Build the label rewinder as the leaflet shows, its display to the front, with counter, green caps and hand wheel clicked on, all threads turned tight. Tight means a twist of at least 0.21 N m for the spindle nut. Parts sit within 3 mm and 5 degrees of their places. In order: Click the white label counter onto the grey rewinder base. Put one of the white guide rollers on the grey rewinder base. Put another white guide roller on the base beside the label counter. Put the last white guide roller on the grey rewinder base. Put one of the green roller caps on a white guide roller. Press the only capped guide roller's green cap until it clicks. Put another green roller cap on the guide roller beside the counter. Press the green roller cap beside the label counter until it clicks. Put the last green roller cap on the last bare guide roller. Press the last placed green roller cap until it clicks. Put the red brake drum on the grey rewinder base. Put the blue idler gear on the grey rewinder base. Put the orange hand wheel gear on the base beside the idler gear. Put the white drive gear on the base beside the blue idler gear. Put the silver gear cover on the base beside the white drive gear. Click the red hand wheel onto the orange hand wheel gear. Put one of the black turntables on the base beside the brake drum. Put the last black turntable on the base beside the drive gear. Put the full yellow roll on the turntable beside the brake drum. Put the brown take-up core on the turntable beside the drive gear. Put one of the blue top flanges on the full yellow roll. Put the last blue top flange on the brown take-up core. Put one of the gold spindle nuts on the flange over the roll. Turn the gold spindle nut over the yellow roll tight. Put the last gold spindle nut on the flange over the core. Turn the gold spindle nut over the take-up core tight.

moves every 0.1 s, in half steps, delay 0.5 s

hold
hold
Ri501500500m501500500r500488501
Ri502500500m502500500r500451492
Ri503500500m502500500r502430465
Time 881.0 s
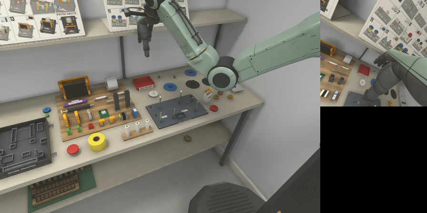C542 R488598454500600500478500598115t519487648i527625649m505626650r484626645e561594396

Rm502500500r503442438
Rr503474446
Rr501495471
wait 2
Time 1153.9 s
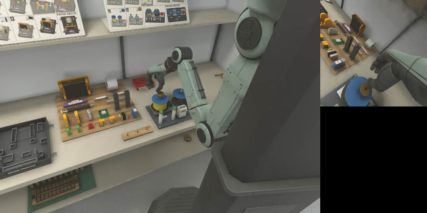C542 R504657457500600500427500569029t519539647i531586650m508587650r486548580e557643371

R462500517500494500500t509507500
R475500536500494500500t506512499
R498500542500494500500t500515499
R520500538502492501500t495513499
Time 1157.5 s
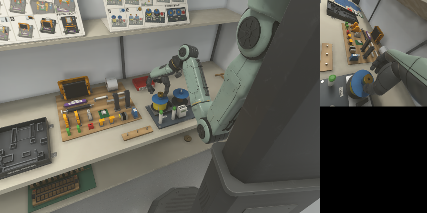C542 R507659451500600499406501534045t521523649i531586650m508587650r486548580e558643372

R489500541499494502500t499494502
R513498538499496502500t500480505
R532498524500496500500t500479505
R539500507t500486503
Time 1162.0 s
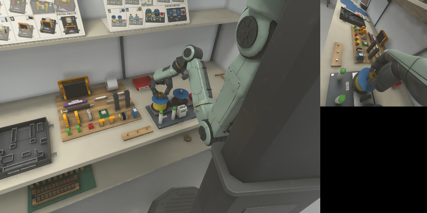C542 R510659447500600500403500524021t519536648i531576649m508577649r486549574e559643372

R500500500502540501500t507535485i496485494m499482492r500501498
R500498500502554501500t507535486r500502499
R501498503500564500500
R501498503501568498500
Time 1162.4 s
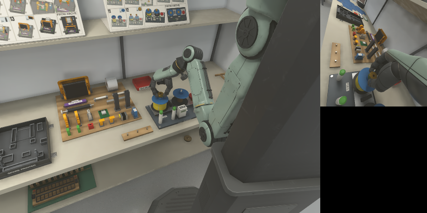C542 R510658447500600500406501534020t518537648i532575650m508577649r486550570e559643369

R502498501501562498500
R503498502502554501500t510535486
R505498503502538501500
R505498503501518498500
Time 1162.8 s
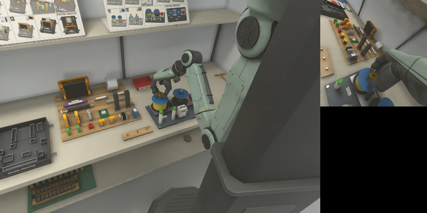C542 R510659447500600500423500564020t517537648i531575649m507577649r486552568e561644360

hold
Rt513535486i497484494
hold
R505498503500516500500
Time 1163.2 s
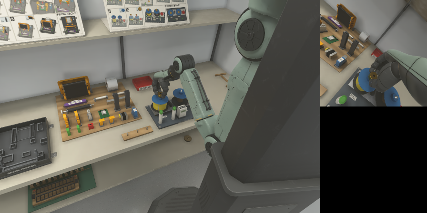C542 R509659447500600500456500590020t515537648i531575649m508578649r486552568e563644356

R503498502500540500500t514535485
R503498502500544500500
hold
Rt516536486i496483494m499483493
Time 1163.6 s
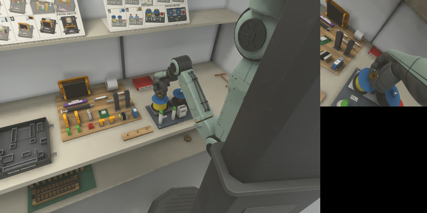C542 R510659447500600500460500591020t515537648i532575649m508577649r486552568e563644356

R499498502498502499500
hold
Rt516536485i495481493m500487494
R496500499500516500500
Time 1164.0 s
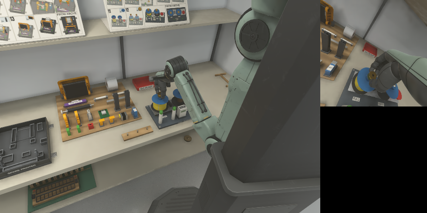C542 R510659447500600501482499598019t514537648i532576649m508576649r486552568e563644356

R496500499500540500500
R497498501500542500500
R497498501500522500500t517536485
hold
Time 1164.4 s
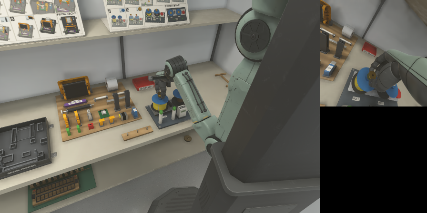C542 R511658447500600500482500598019t515537648i532576649m507573648r486552568e563644357

Rt520536485
hold
R497500501498516499500
R497500501498540499500
